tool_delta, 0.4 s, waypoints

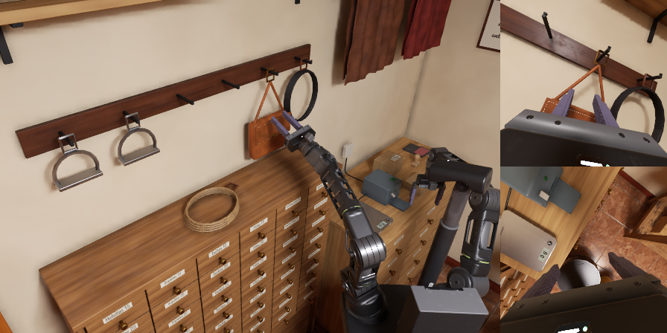R 819 1157 1420, 0 100 0, 100 0 -5, 110. L 111 664 1326, -59 -36 72, 80 -17 57, 44. Camera 2225, 0 56 83, 100 0 0

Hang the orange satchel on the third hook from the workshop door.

R500501500 L504575511526524474500
